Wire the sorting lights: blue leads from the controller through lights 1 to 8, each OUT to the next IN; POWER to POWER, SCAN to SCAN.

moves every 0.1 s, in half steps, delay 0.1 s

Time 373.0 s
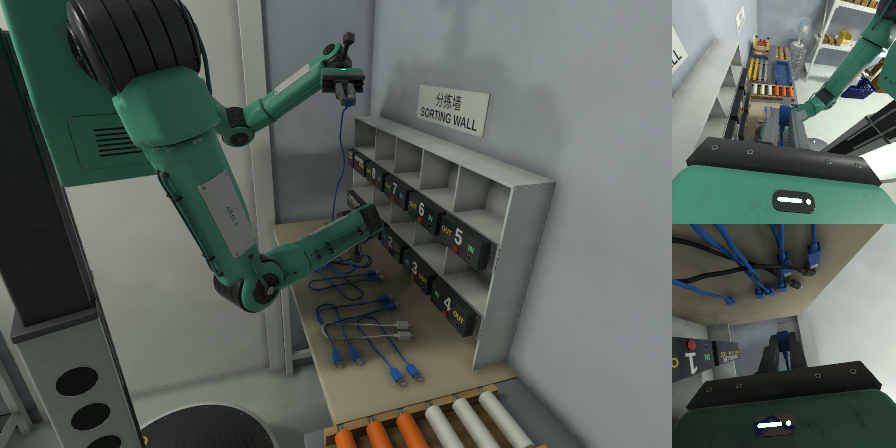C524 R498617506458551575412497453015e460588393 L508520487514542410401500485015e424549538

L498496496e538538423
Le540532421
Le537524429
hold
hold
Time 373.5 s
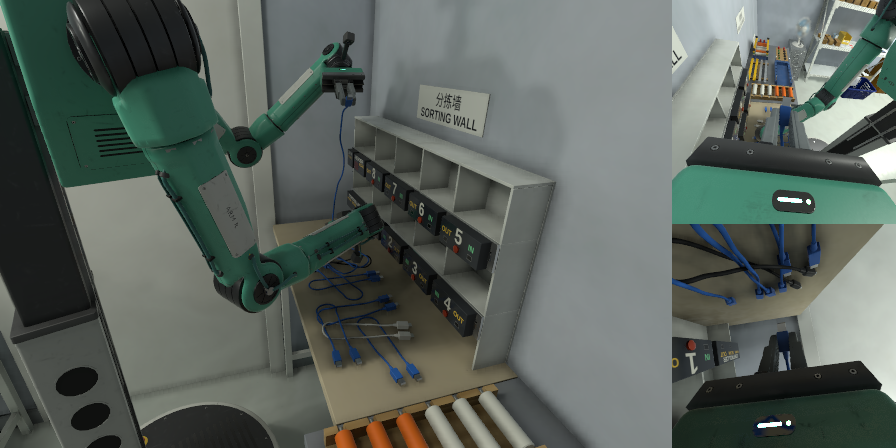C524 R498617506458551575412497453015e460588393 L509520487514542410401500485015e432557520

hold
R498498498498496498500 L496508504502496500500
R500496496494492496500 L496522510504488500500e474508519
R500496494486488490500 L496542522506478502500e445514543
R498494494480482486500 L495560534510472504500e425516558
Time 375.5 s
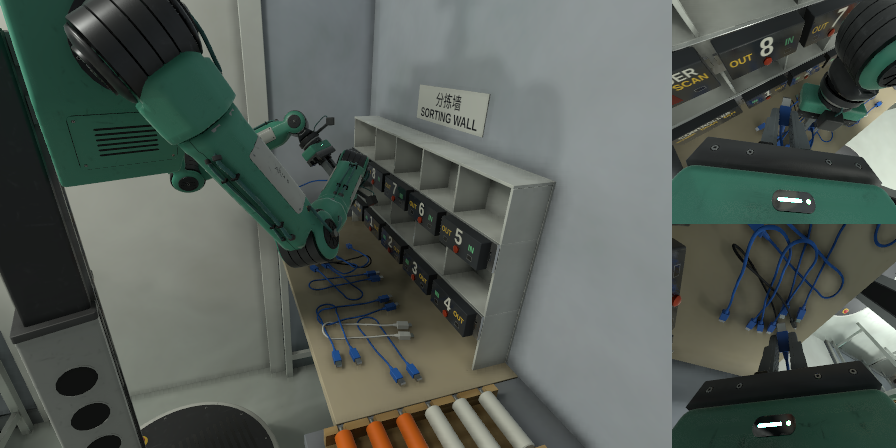C524 R498614501479597508458499409015e488572407 L505585524563573475465499406015e384578523

R510498500491474472500 L491574530504462514500e495520464
R514500506493474472500 L493576532504462514500
R520502508493474472500 L495576536504462514500
R522504512495476472500 L503572538502464514500
R524504513497476472500 L509568542500462514500
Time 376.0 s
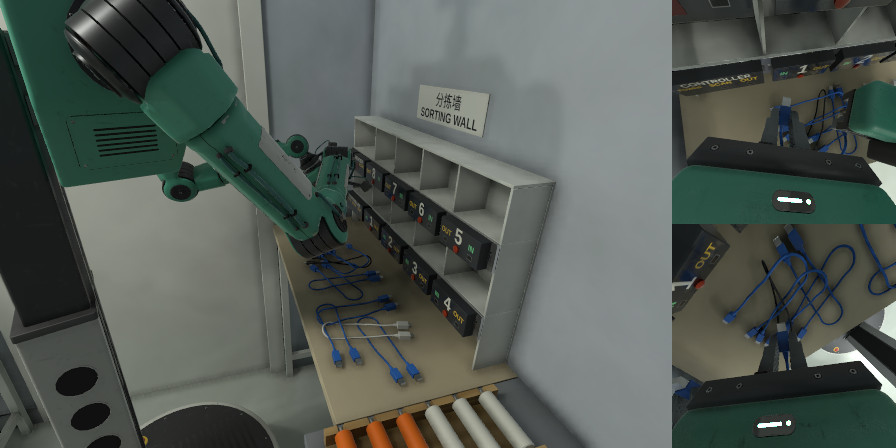C524 R502614503504600499480499402015e492568411 L504605533558581499498499400015e384582515

R526506513497476472500 L515564544498462514500
R528506515499476472500 L519560542498464514500
R528510519501476474500 L527544533500474510500
R530512521501476476500 L531528523500484506500
R524508517502482482500 L526512513
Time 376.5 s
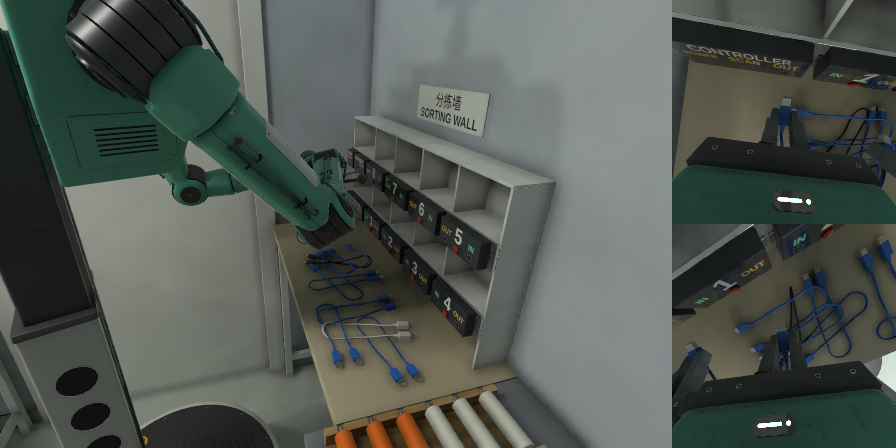C524 R509617508529596501502500400015e495565414 L509621544547587513527499404015e395582511

R514504510502488488500 L518502506
R506502504 L510498502
Re506492506
R500498500500498500500
L500498498
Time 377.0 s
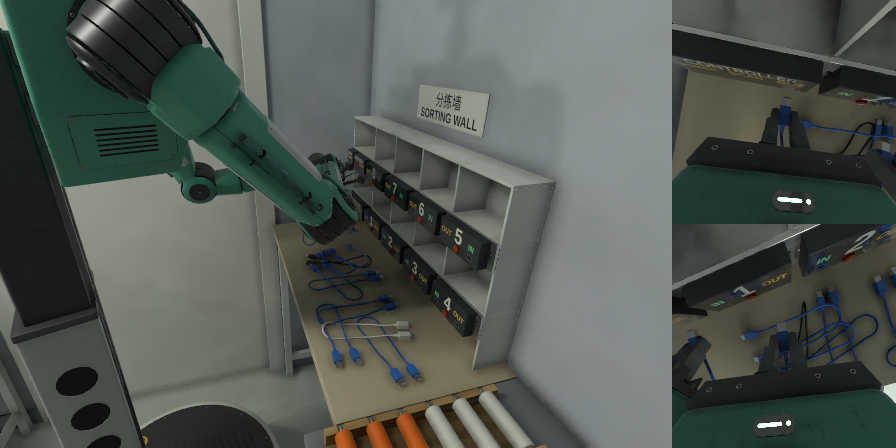C524 R512619510536593504510501400015e496563414 L513622546546588513529499404015e398581512

R498498498500500500500
hold
hold
hold
L508496502
L516494504
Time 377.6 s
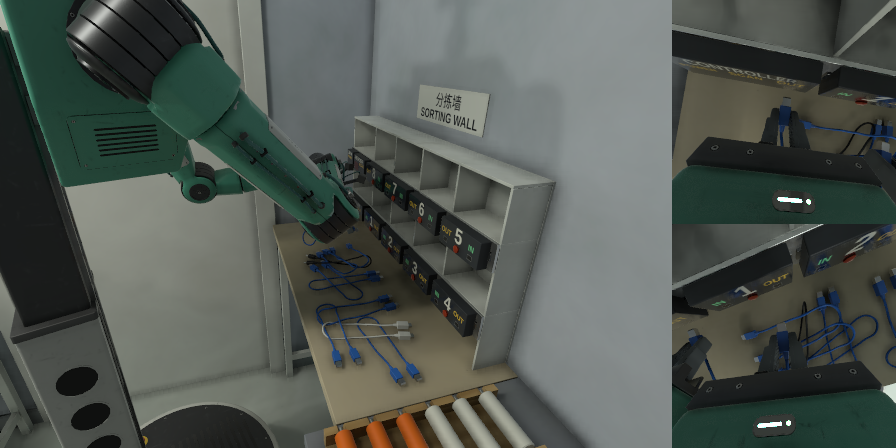C524 R512618511536593504510500401015e496563415 L514622546546588513529499404015e399580512

L520494504
L520496504
R500498496 L522498506
L526500507
L528500509
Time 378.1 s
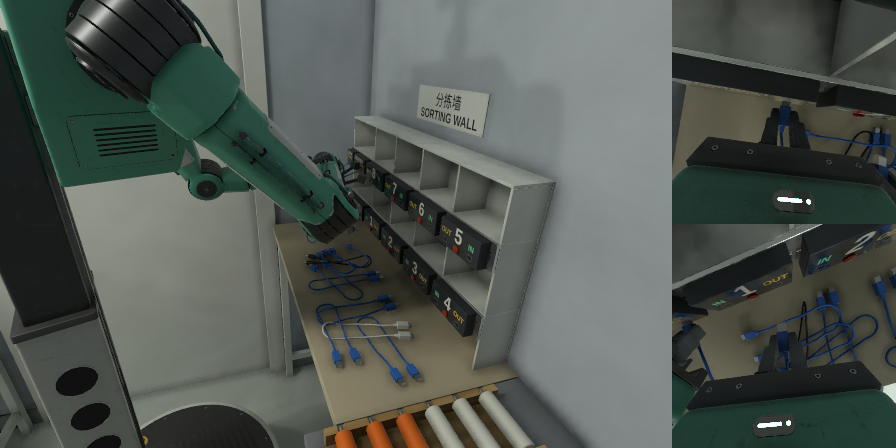C524 R512618510536593504510501401015e496563414 L518622547545588513528499404015e405578513

L534500511
hold
L526500509
hold
hold
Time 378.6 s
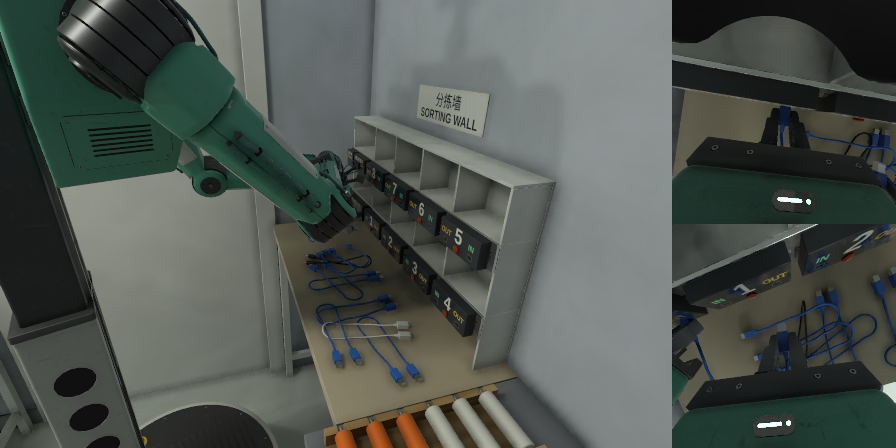C524 R512618510536593504510501401015e496563415 L519622548543589512528499404015e408576513

L518500506
L510500504
L504498500
L498498498
L498498498
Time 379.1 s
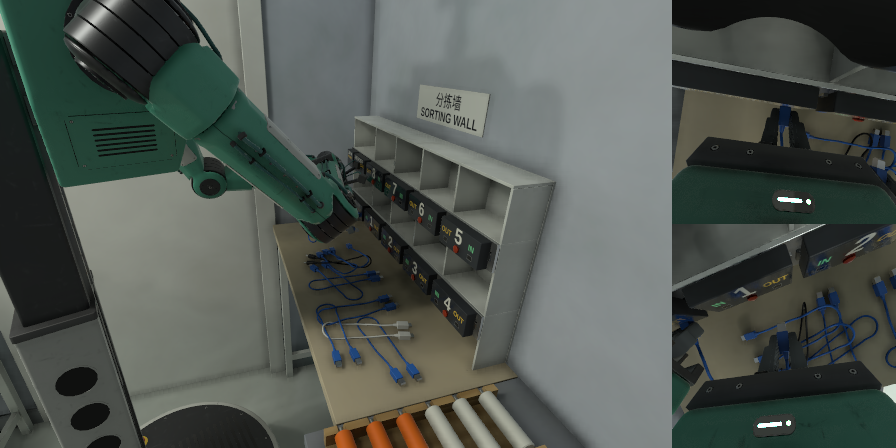C524 R513619510536593504510500401015e496563415 L519622548545588512528499404015e406578513

hold
hold
L498498498502500496511
hold
hold
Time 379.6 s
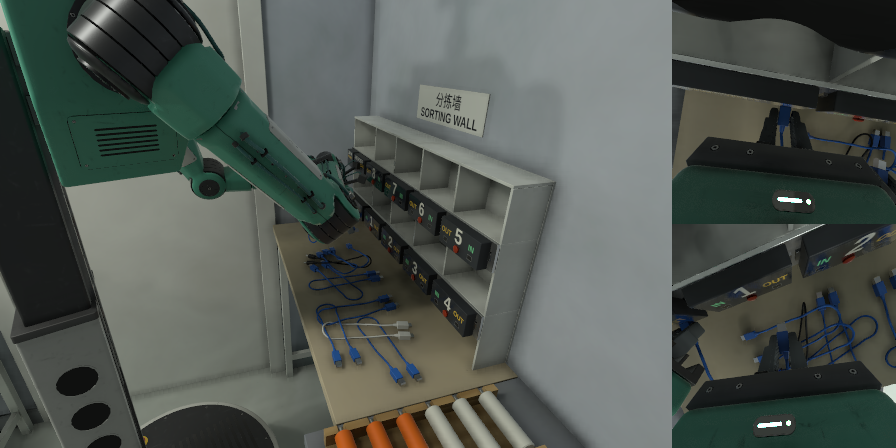C524 R513619510536593504510500401015e496563414 L519622548546588513528499404026e405578513

hold
R498498500500498498500 L498490498
R498500504502496496500 L498478498
R498500512502494492500 L490470500500498504500
R496502520502492486500 L474466507498492510500
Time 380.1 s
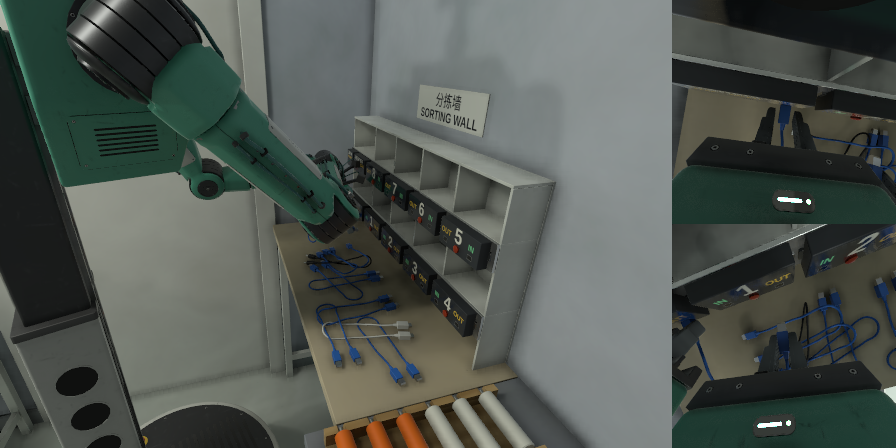C524 R512619512538592505513501401015e496563415 L518618548546588513529500404026e404578513

R495502528504490482500 L452474515494488516500
R495504532504488482500 L434490523490484522500
R497504544504486482500 L425502526489482528500
R499506556506486480500 L425504526487482530500
R509506554506488484500 L438498519487482528500
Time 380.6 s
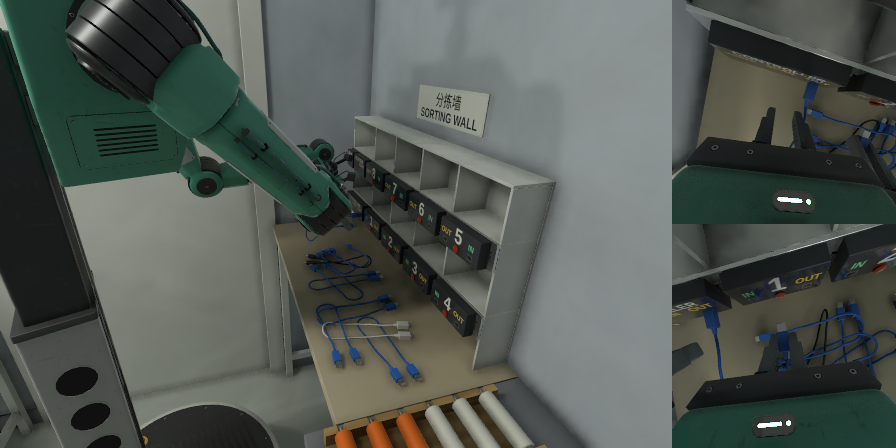C524 R512621523552584513523500403015e491561423 L502616554525596511542499409026e402577517

R525506537504492490500 L462494511487484526500
R532504519502496496500 L482492502488488522500
R526502507 L494494498492492516500
R514498502 L498496496496496508500
R504498500 L498496498500498504500
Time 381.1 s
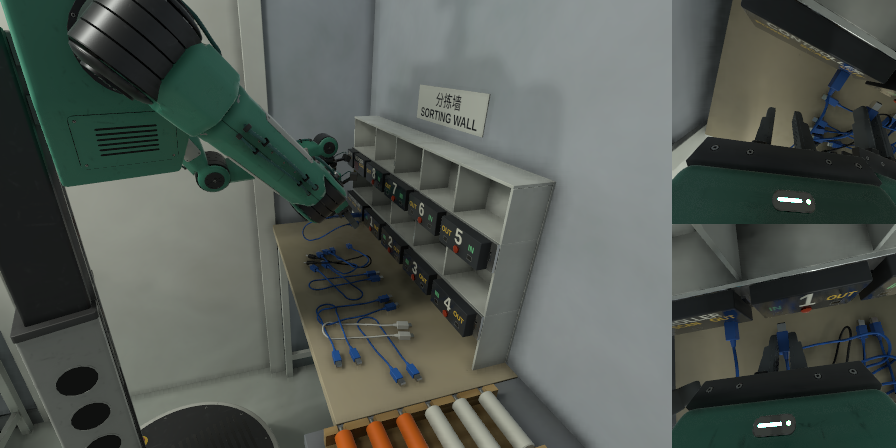C524 R518622529555582516527501404015e490558428 L497616556508600504551499414026e407574519

hold
L498498498500500500500
L500498496
R502498496
hold
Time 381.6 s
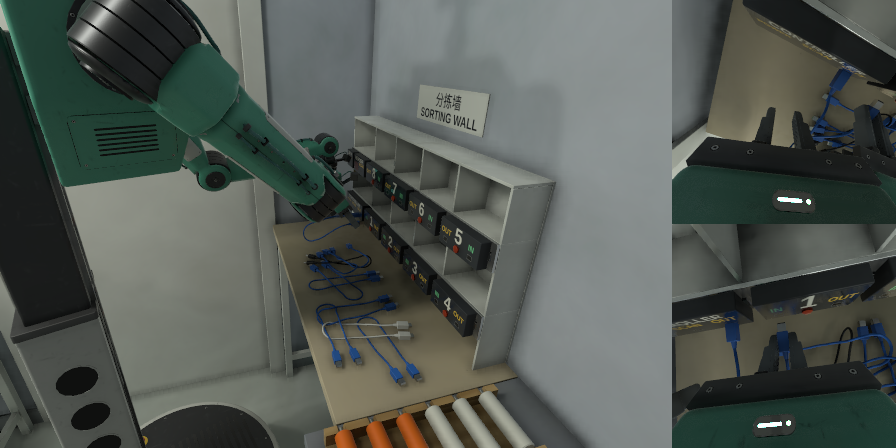C524 R518622529555582516527501404015e490558428 L497616556507600503551499414026e407574519

hold
R498496498
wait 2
R504502500500498498500
R508504504
R506502502502498498500
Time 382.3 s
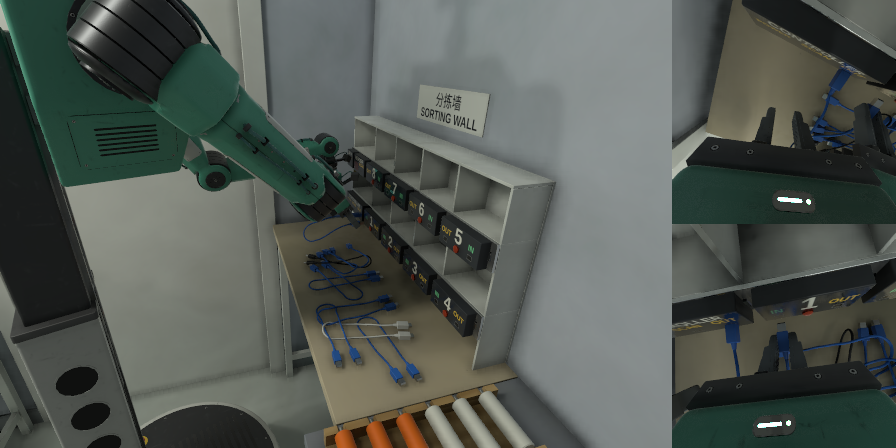C524 R519623530556581516528500404015e489558429 L497616556507600503551499414026e407574519

R500498500
hold
hold
R502498498500500502500
R506498500
R510498502
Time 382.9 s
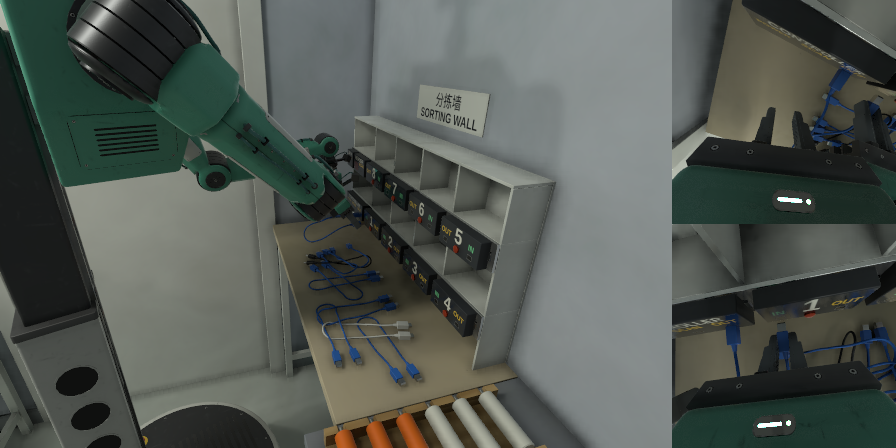C524 R519623530556581517528501404015e490557429 L497616556507600503551499414026e407574519

R512498502
R512498500e506488510
R512498500
hold
hold
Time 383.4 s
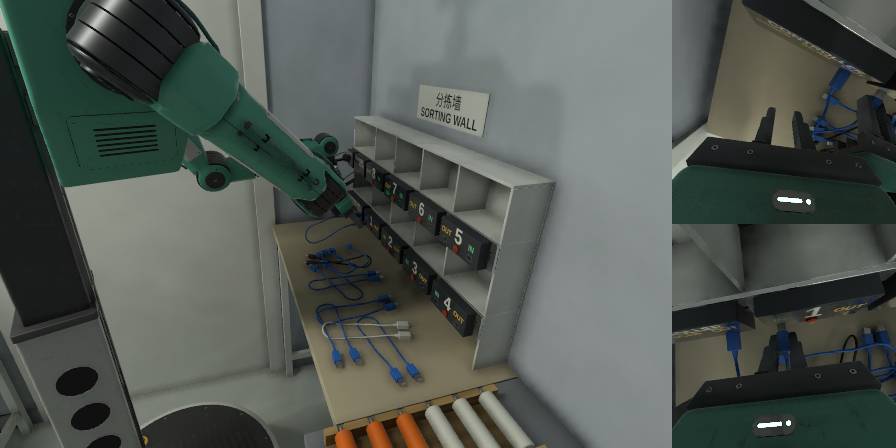C524 R521623531555582517528501404015e490556430 L497615556507600504551499414026e407574519

hold
R516496502
R518498502
R518498504
hold
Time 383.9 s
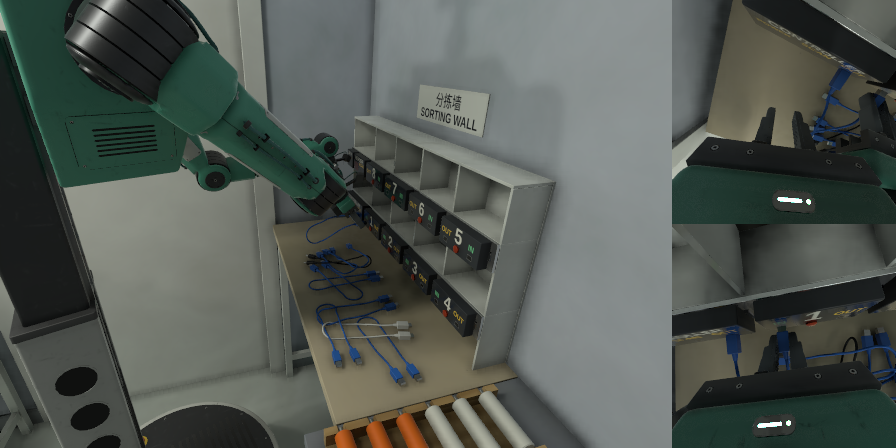C524 R522623531555582517528501404015e490555431 L497615556507600504551499414026e407574519

hold
hold
R514498502
R520500504
R526500505
R530502507
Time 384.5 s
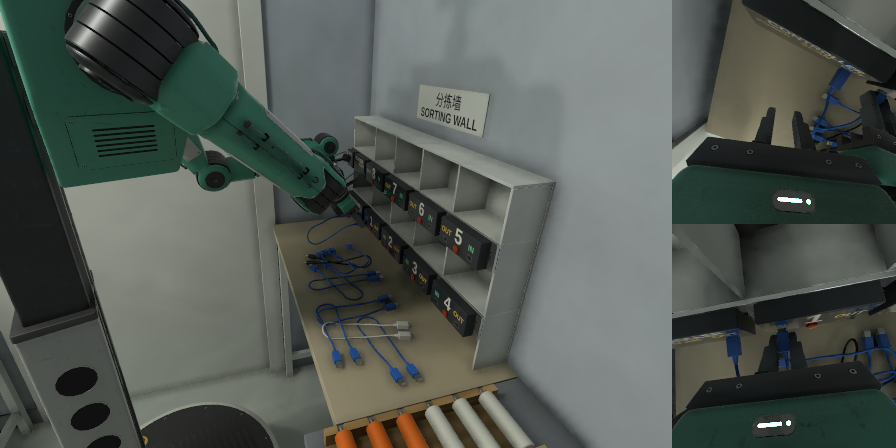C524 R523623531555582517528501404015e490555432 L496615555507600504551499414026e407574520

R526502505 L502500500
hold
hold
hold
R516500504
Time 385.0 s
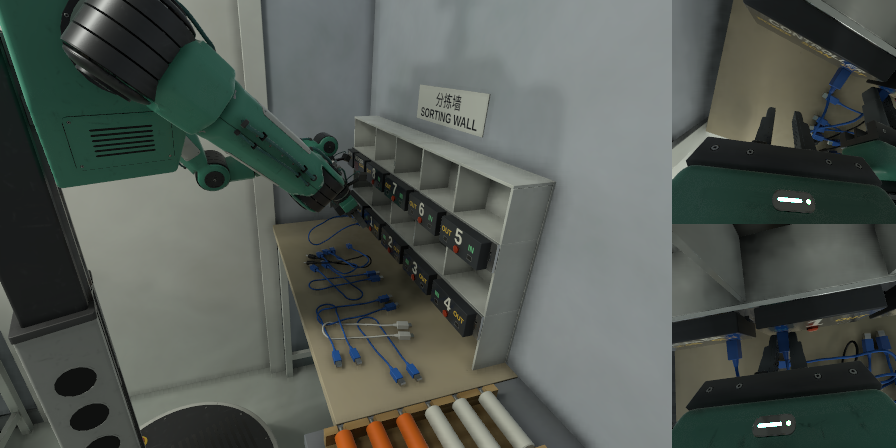C524 R524623531554582516528501404015e490554432 L496615556507600504551499414026e407574520

R508500500
R500498498
R494498496
R494498496
R494498496502500500500
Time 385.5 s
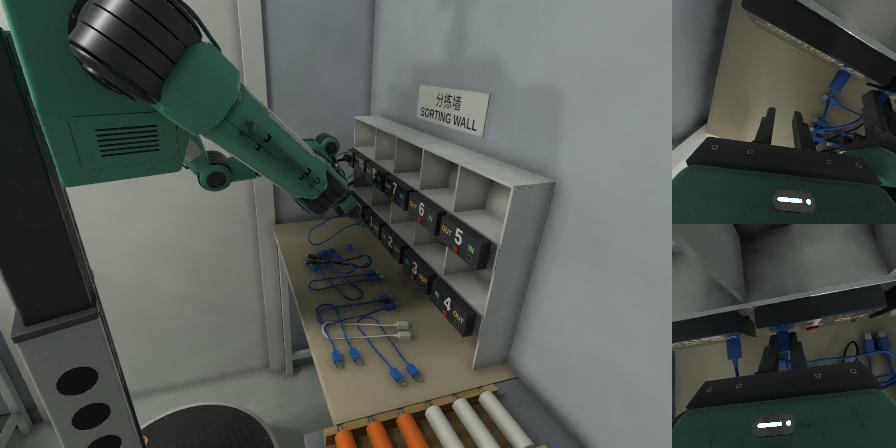C524 R524623531555581517528501404015e491555431 L497616556507600503551499414026e407574520

hold
hold
R494498496500500500511
hold
hold
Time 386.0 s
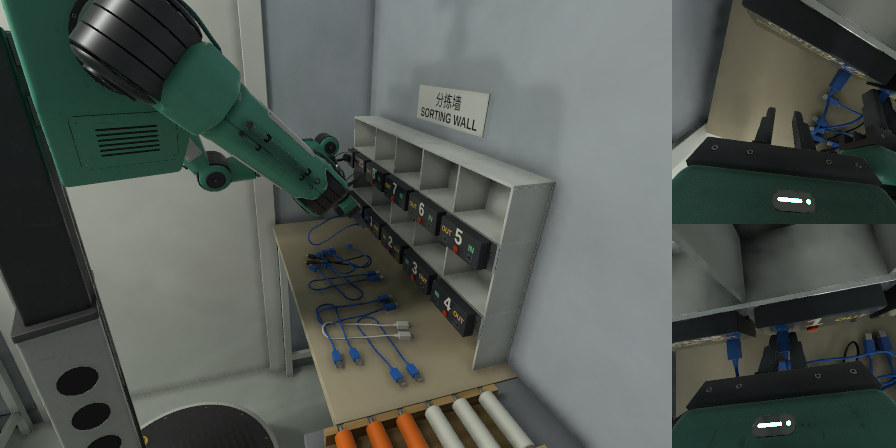C524 R523623531556581517528501404026e490556431 L497616556507600503551499414026e407574519

hold
R500496496 L500498498500500500540
R498484496 L498498496498496502540
R494470494500498500500 L494498494496492506540
R484466492500492500500 L490500490494486510521
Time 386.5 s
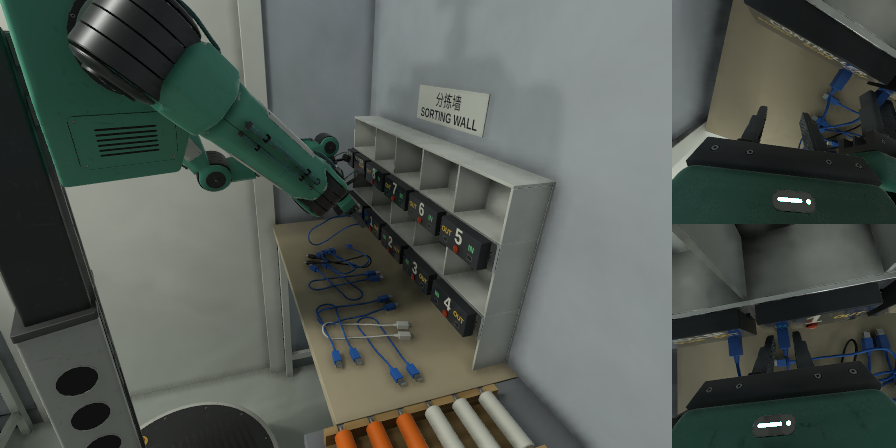C524 R522620531555581518529501404026e492556429 L496616556505600502553499415066e408574519

R476472489500484500500 L488500486492482512500
R468486483500474500500 L488500486492482512500
R460498479500466500500e529512453 L492498488494484510500
R456504479500460500500 L492498488494484508500
R454504479500458500500 L490498488492484508500
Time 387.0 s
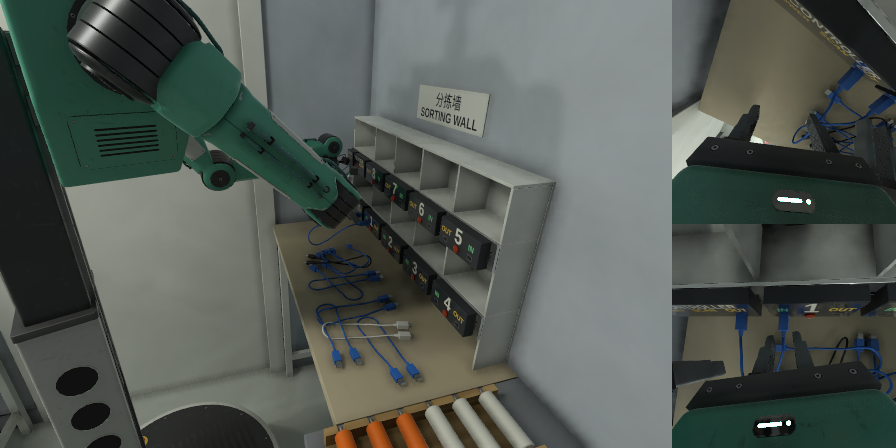C524 R514617527550581531552501414026e498559418 L494616553496600496566500425070e411573518

R454506479500460502500 L490500488492484510500
R456504481500462500500 L490500488492482510500
R458504481502460500500 L490500486490482508500
R460506481500460500500e527494463 L490498484488482508500
R462506481500460500500 L488500484488480510500
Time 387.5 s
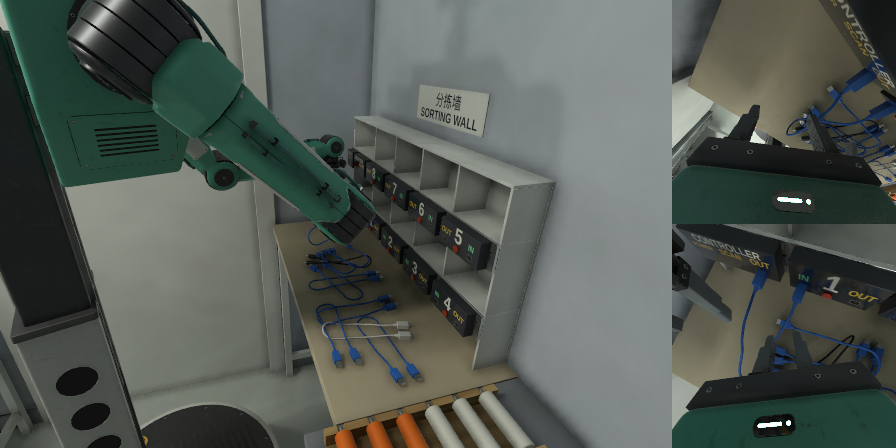C524 R502619523536581547579501438026e504560407 L491617550489598485577499436070e414572516

R466504483500460500500 L488500482488480510500
R472506485500460502500 L488500480486478510500
R478508488500460500500 L487500476484476510500
R482510488500460500500 L489502474484476508500
R484510490500460500500e530472491 L491502472482478508500
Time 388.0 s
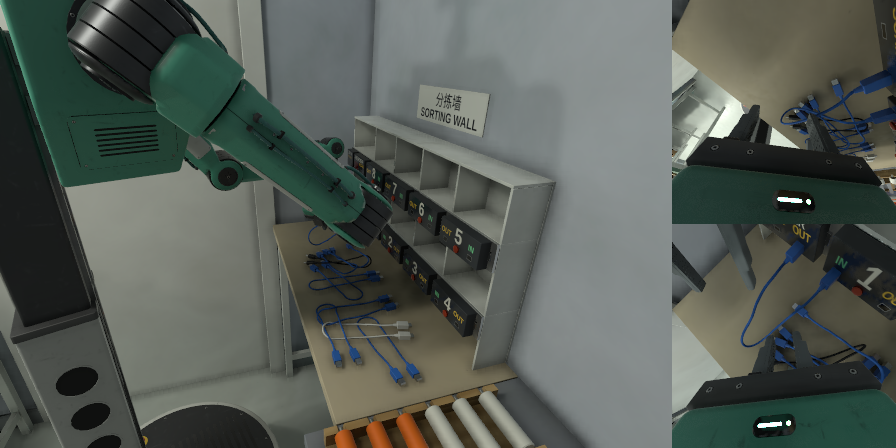C524 R495621519517581557596501471026e511557400 L488617545485594470588500453070e417572514

R486510490500460500500e530466497 L493502468482478508500e508496500
R486514490500460500500 L495500466482480508500e496494514
R486516490500460502500 L493502464480480508500e488496520
R484516490498460500500 L495502460480480506500e490500514
R482518490498460500500 L497502456480478506500e492502504
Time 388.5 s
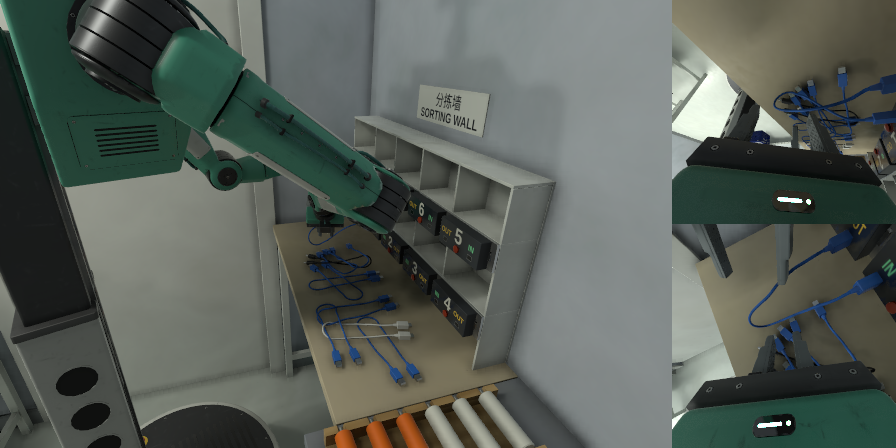C524 R492625517496581559600500507026e518549400 L487618536485586451596500471070e415572515

R480520490498460500500 L499502452478478504500e494506494
R484528490500464500500 L501502450478480504500e496508486
R486534490500468500500 L501502448478480502500e496512480
R490532492500480500500 L501500460484484502500e496508486
R494526496 L499500474490490502500e496504496
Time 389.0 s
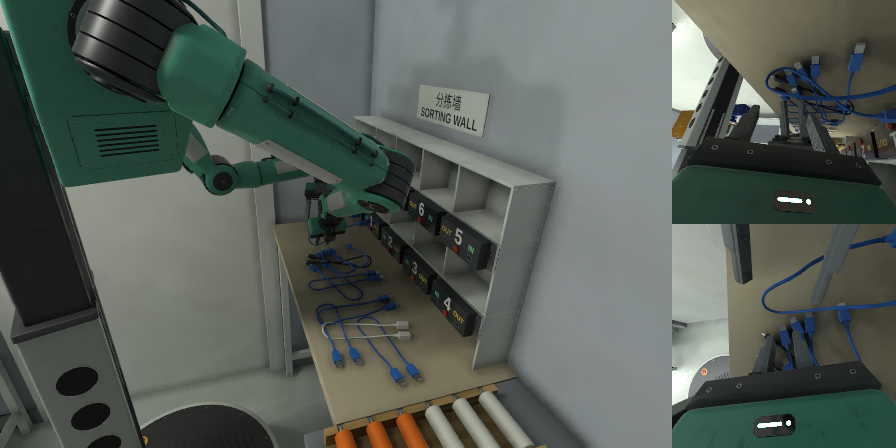C524 R488633516479581555594500535026e519544406 L488620524492575434599500489070e412575511

R496518496500498500500 L502498486496496500500e498498506
R498508496 L500498492498498500500e498496510
R498502498 Le498494514
hold
hold
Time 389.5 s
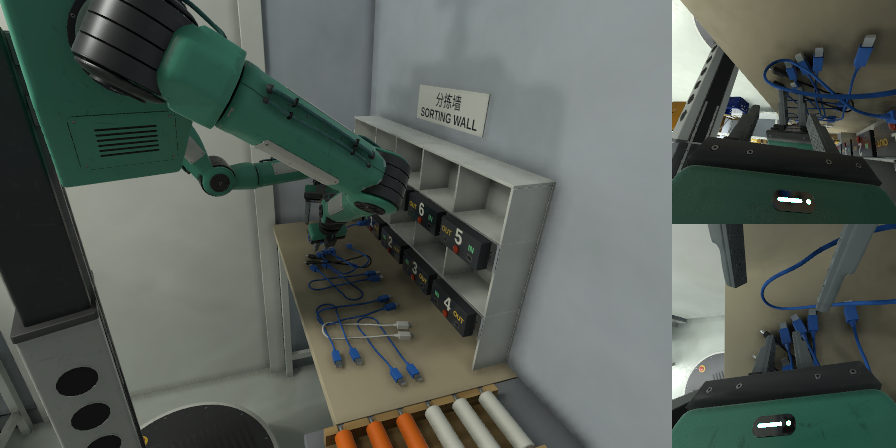C524 R488636516478581555593500536026e518545406 L488619523494574433600500491070e410576513

hold
hold
R502502492500496500500 L496498504e498492516
R506506486500492500500 L492498512e493490526
R510514482500488500500 L487498524e489488534
R510520482500486500500 L485498528e489486538
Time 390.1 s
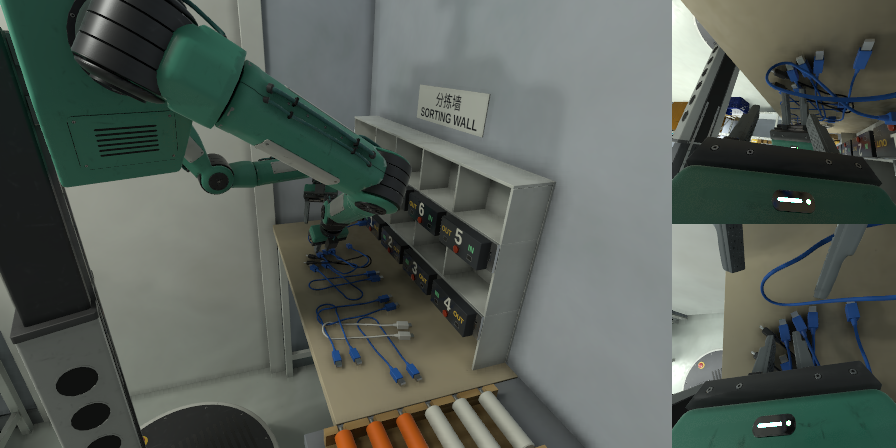C524 R489638514476581553591500541026e519545406 L487619525494574432600500491070e408575517

R506522488 L487498524e491486534
R500518496 L490498518e495486526
R496510500 L494498508
R498502500500500498500
hold
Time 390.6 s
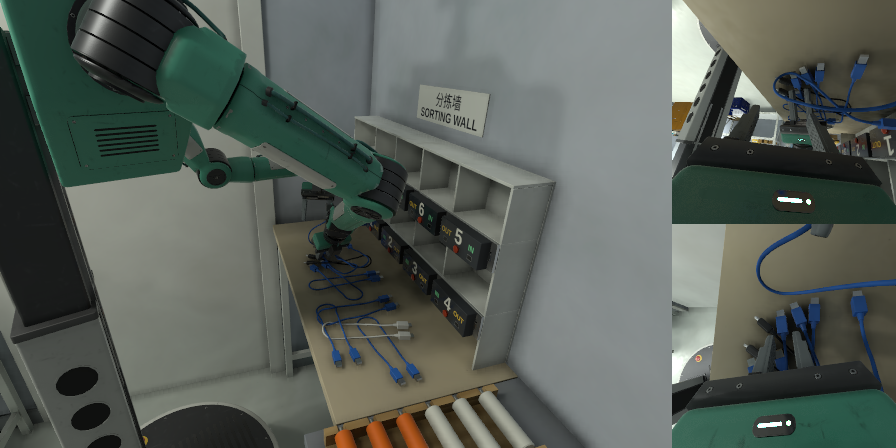C524 R490642513474581552590500545026e517547406 L485619530494573432600500491070e406573522

R498496496500500500474
hold
R498498498
hold
hold
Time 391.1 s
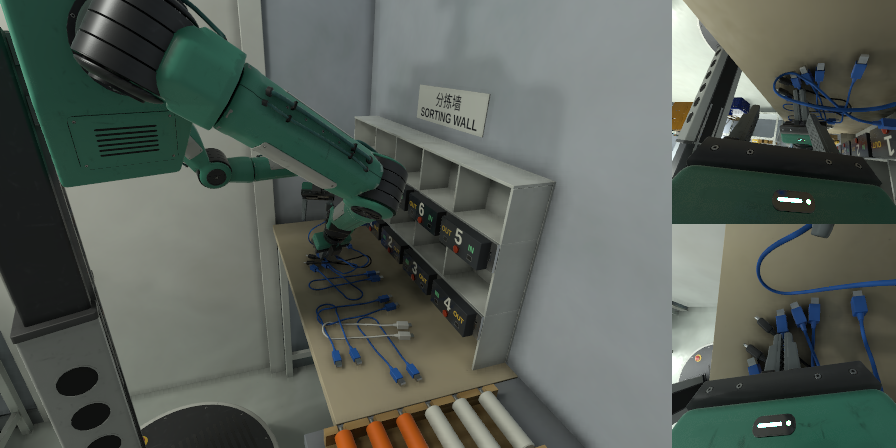C524 R490642513474581552590500545003e517547406 L485619530494573432600500491070e406573522

hold
R494498504
R488498510
R480496516
R478496518
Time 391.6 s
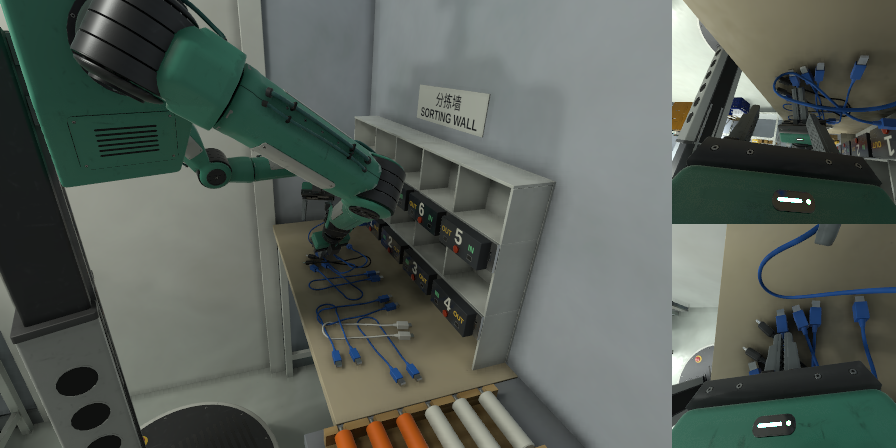C524 R488642515474581552590500545003e516547408 L485619530494573432600500491070e406573522

R480498516
R484498514500500500523
R490498506
hold
hold
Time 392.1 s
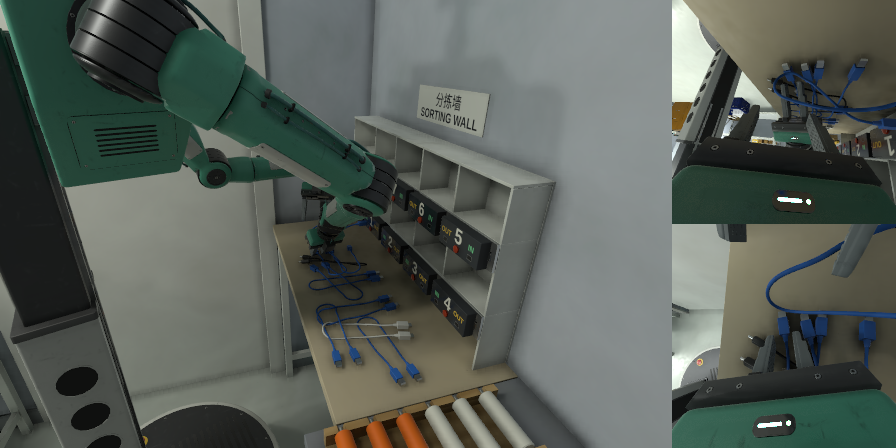C524 R485642518474581552590500545026e514548411 L485619530494573432600500491070e406573522

R498496498
R498486500500498498500
R498474502500496498500e508484506
R498470504500496500500e510482506
R498474504500496500500e506488504
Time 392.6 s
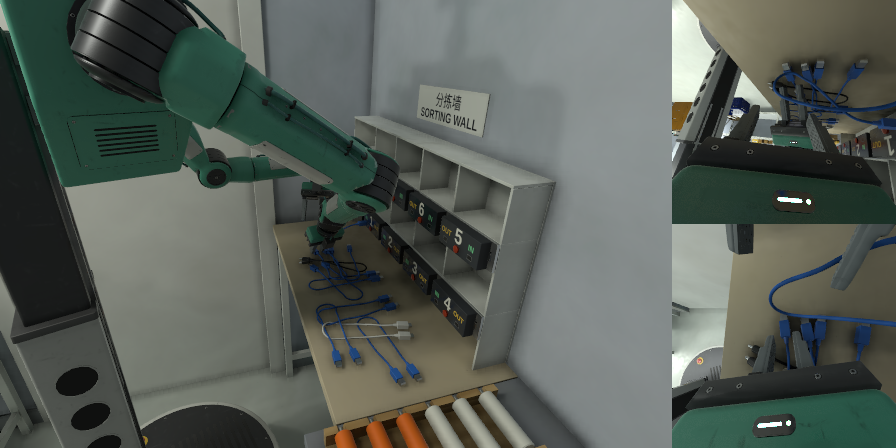C524 R485638519473581551589500546026e515545412 L485619530494573432600500491070e406573522

R498482502e502494502
R500488500502498500500e500498502
hold
hold
hold
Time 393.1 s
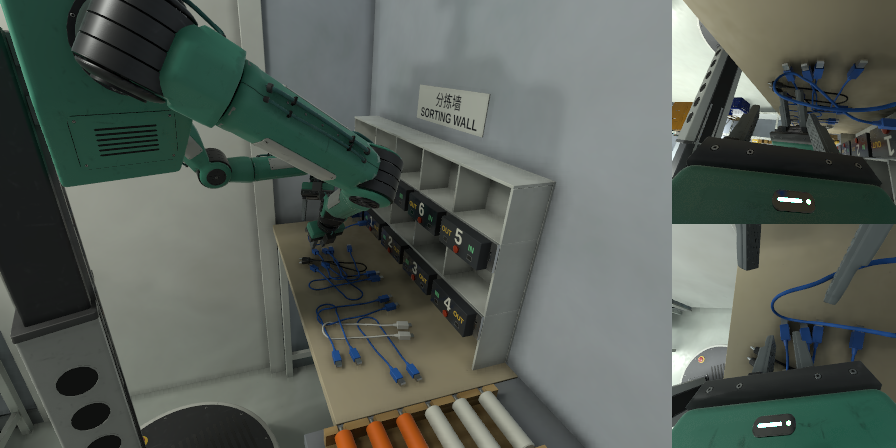C524 R485636520472581551588500548026e516544412 L485619530494573432600500491070e406573522

R496504500
R494514504500498500500
R492524510
R490528512500498500500
R490526512
R490520512
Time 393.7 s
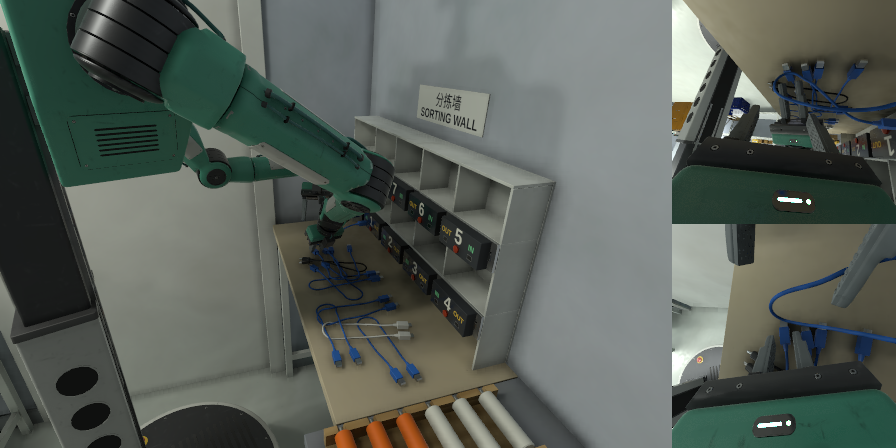C524 R483642522471581551587500549026e510549415 L485619530494573432600500491070e406573522

R492516510
R494512508
R496506502
R496506500
R496506500500500500474
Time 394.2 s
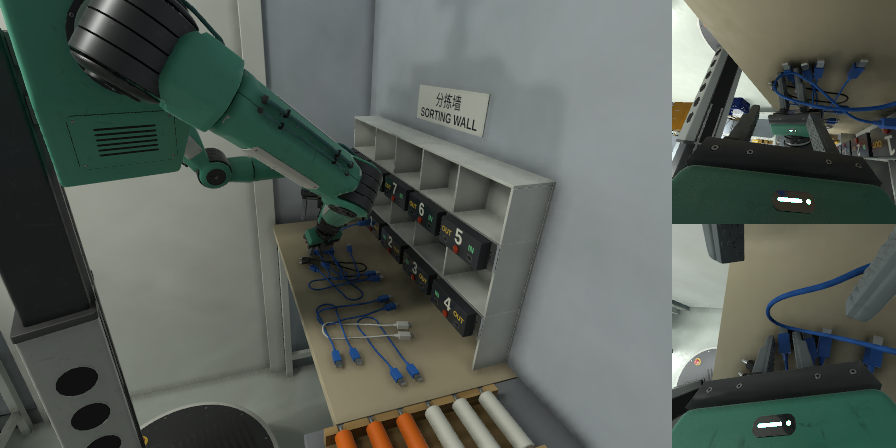C524 R482645524471581551587500549026e507551417 L485619529494574433600500491070e406572522

hold
hold
hold
hold
hold
R502500488502502500500 L502498494496496500494
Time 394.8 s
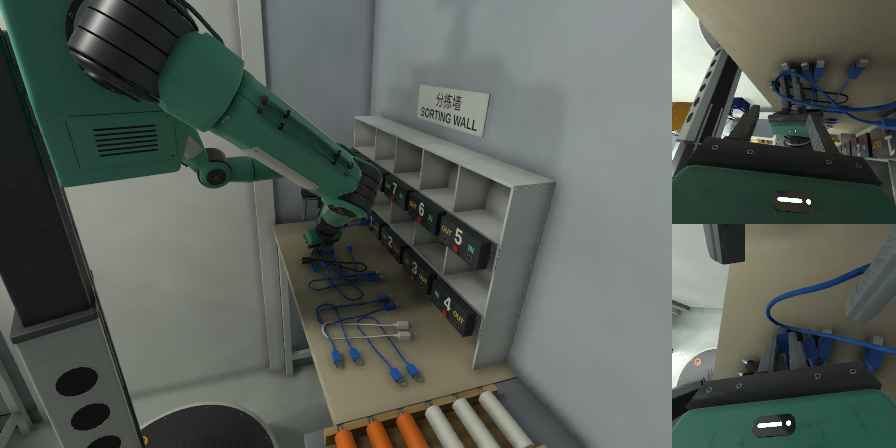C524 R482645524471581551587500549015e507551417 L485619529494574433600500491070e406572522

R507496474504504502500 L504500488492492500500e500498504
R517486460506506504500 L506500478488490500500e496498508
R523474452510510506500e541490441 L509498472486488500500e496496508
R525462453516516508500e543488433 L511498468484488500500e498498504
R523454460522520510500e536492427 L509498470484488500500e502500498
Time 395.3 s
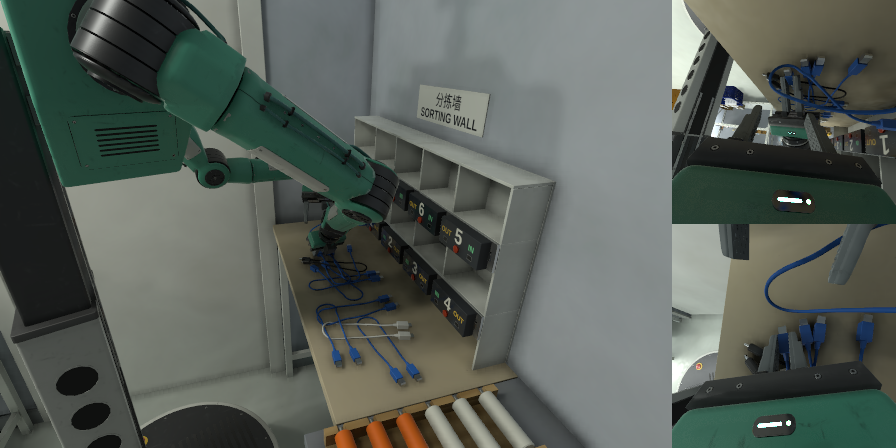C524 R487640516473576559591500542015e516549404 L487620525500566425600500500064e405573523

R521448468524522509500e524504419 L509500472484486498500
R517444474526524509500e504530408 L511500474484486498500
R513444476528528509500 L511498472484488498500
R513446476528528509500 L511498470484488498500
R514450478528530505500 L511498468484486498500
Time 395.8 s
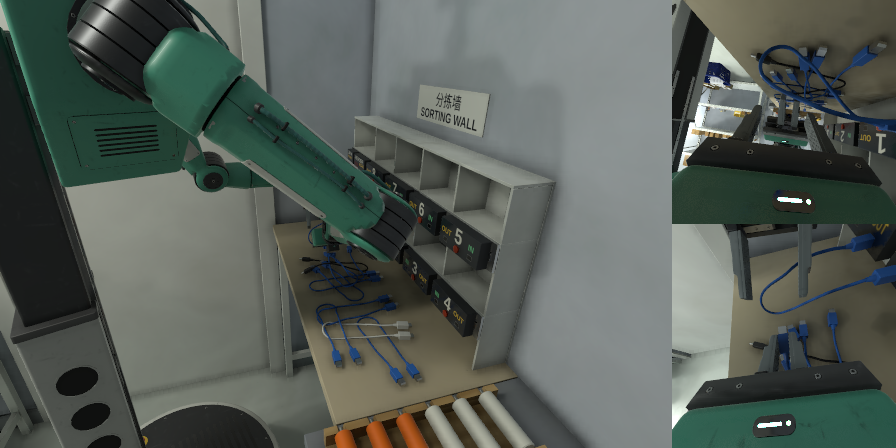C524 R493627509483557580598501520015e514559379 L490620518509554416599500511064e404575519

R514454482528530503500 L513500466484486496500
R514458482528532501500 L515496466484484496500
R514452484528532499500 L517496464482484496500
R514448484526532499500 L517496468484488496500
R516444484526532497500 L511496474488490496500
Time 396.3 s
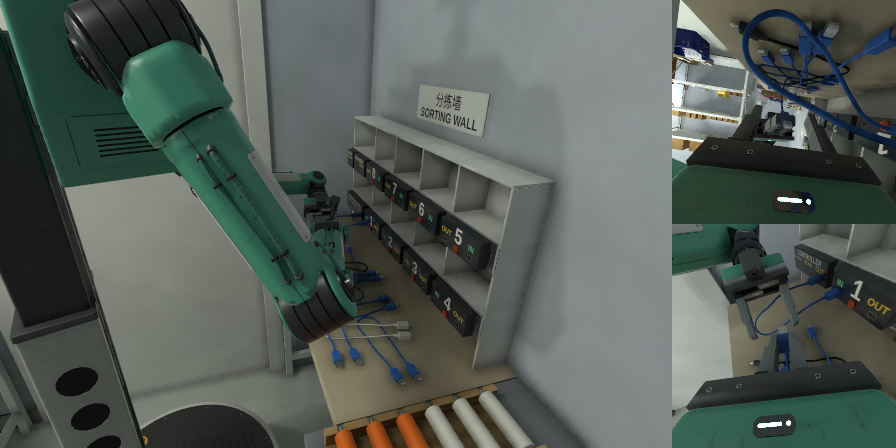C524 R497614504506536593600501493015e486580360 L495619509522540411597500524064e404579511

R516440486526532495500 L509496476492492498500
R516440486526530495500 L509498474494494498500
R512446488520524496500 L515496456494496498500
R508456492514518496500 L521498434496496498500
R504466496508510498500 L524498417
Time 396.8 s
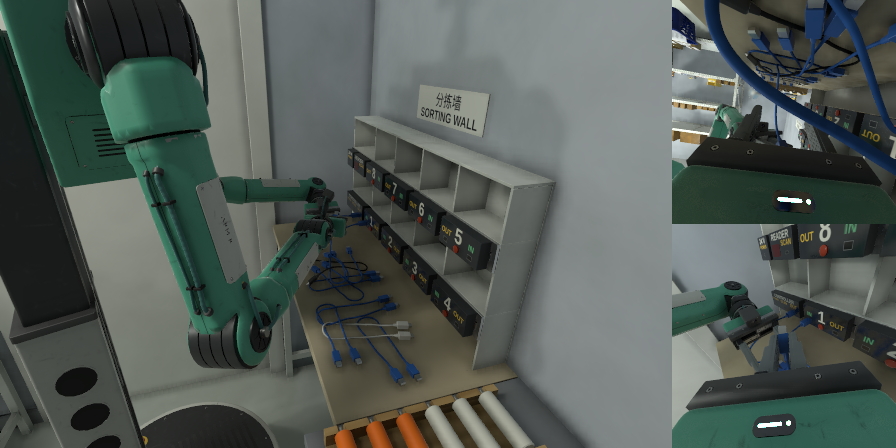C524 R502601500529518594595501470015e458589359 L499619499527534410596500529064e404582504

R500474498 L524498415
R498482500 L519500432
R498488500 L513498454
L504500478
hold
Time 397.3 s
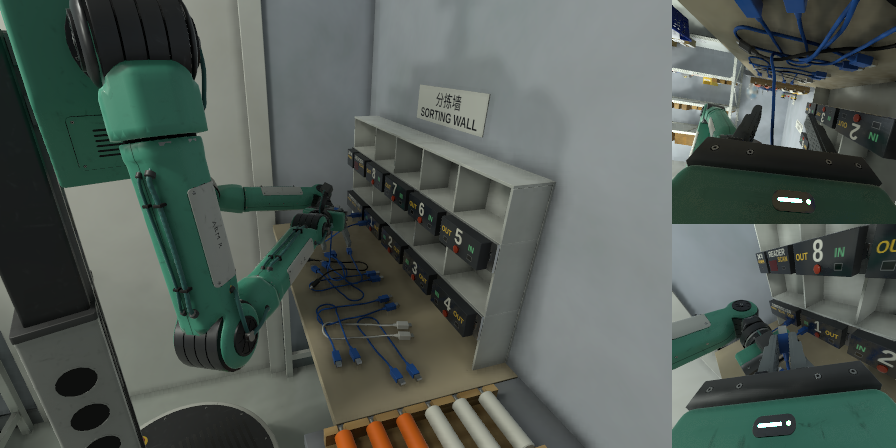C524 R502597500531517594595501468015e456590360 L503619484528534410596500530064e404584495

L498498500
hold
hold
hold
R498498500 L498498500
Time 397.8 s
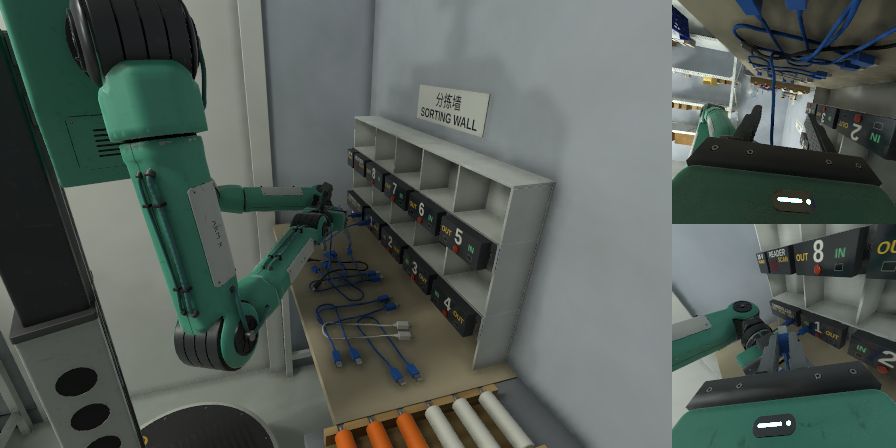C524 R502597500531517594595501468015e456590360 L503619484528534410596500530064e404584495

hold
hold
L498498500
hold
hold
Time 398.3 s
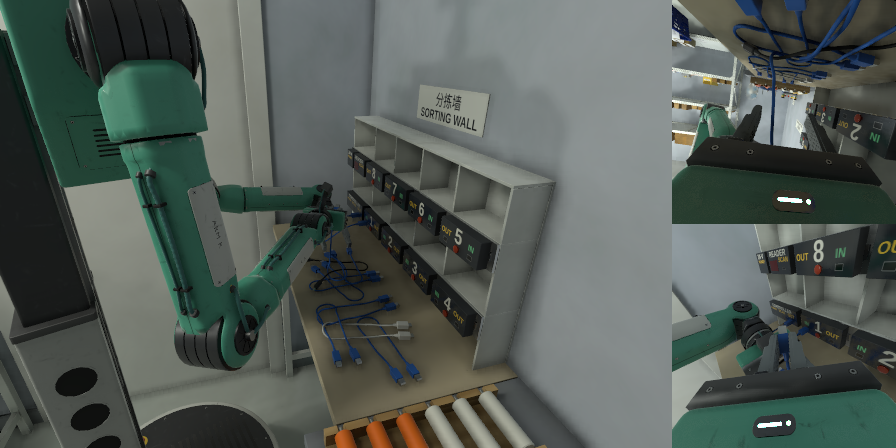C524 R502597500531517594595501468015e456590360 L503619484528534410596500530064e404584496

R496484500 L498506498500500500460
R496466500 L498516498500500500460
R498438500498498500500 L498530496500500500460
R498418502494494502500 L500540494500500500480
R496418508486486504500 L500542494502500500500
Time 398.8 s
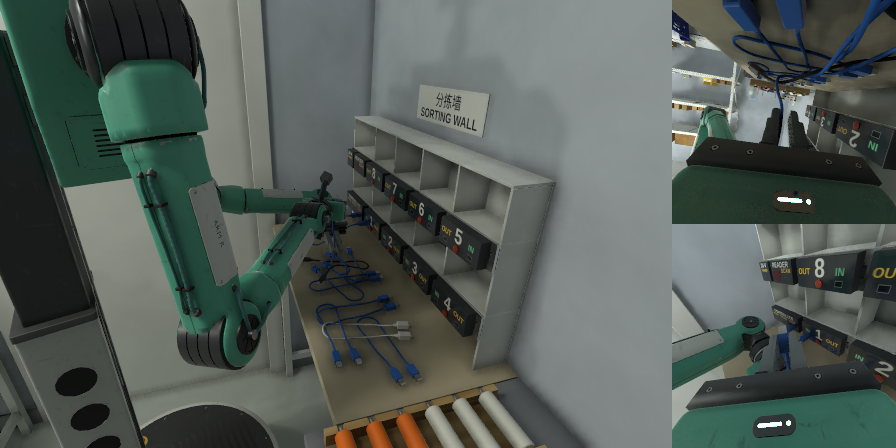C524 R502585500529519594595501470015e459589360 L503625484528534410596500529012e406583496

R494432512480478504500 L500538496506500502500
R492444514474472505500 L500532496506500502500
R492448512474470505500e629450525 L500526498506500502500
R490432512478472502500e615446534 L498518498
R488410512486474500500e603444540 L496514498504500500500
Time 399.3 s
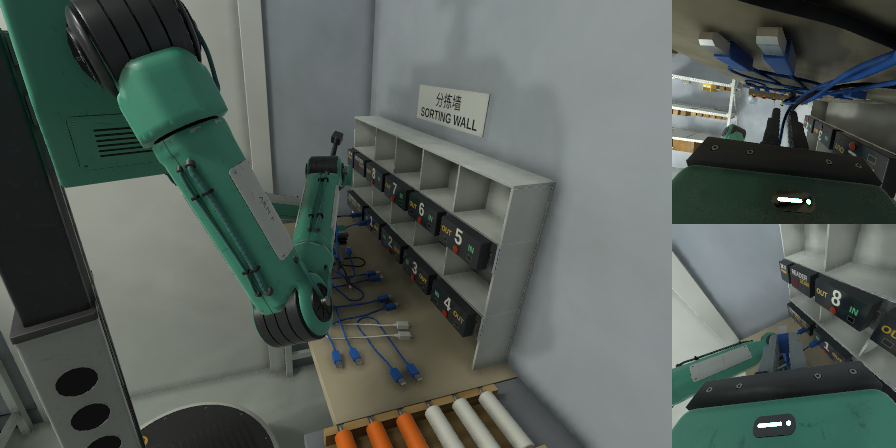C524 R500569504507538592600501492015e489579365 L504633483527538411596500529012e408582496

R488392512492476500500
R488390510498480500500 L496504498502500500509
R492404508500488500500 L498500498
R496420504500494500500
R496430502500496500500
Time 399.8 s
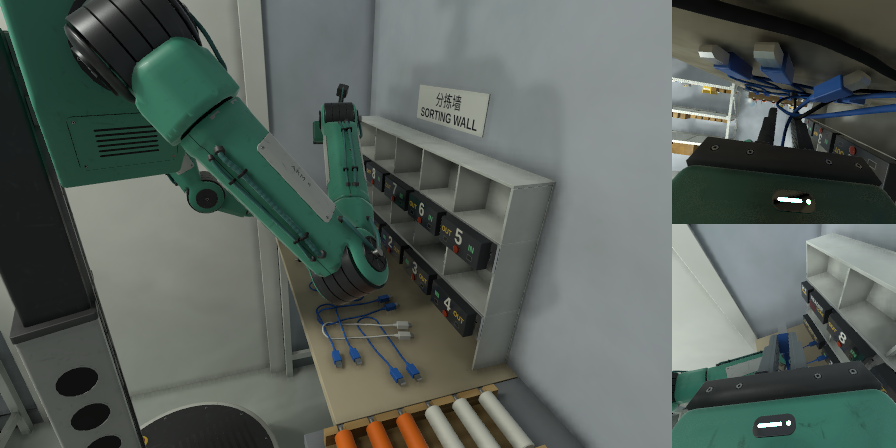C524 R498545506493541591600501507015e507567375 L504634483527539412596500529021e408582496

R496432500
R498432500
R498432500 L498496500500500500517
R498432500 L496494502
R498438500 L496484504504500502500
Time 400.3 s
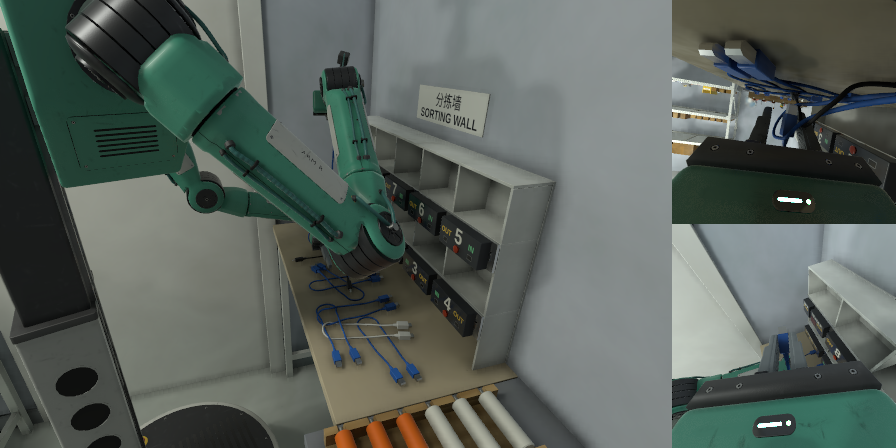C524 R498527506492541591600501508015e513560383 L503634483527539412596500529038e407583496

R498452500 L494456514510500504500
R498466500 L492432522514500504500
R496480498 L491424526516500504500
R496488498 L489434524514500506500
R498494498 L489446526512500504500
